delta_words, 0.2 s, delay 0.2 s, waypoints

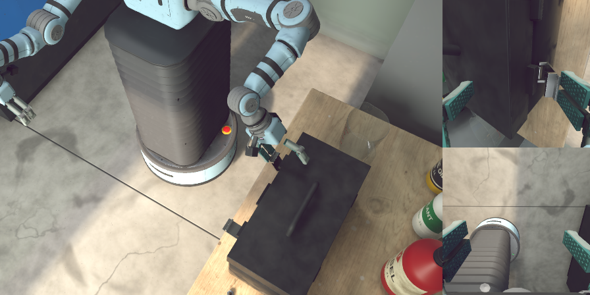R -644 1131 717, 0 100 0, -86 0 51, 120. L 172 1045 513, 53 81 -25, -69 59 42, 109. Camera 1206, 0 89 46, 100 0 0

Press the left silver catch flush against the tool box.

R right 0 open 1 L right 0 tipaway 0 close 71
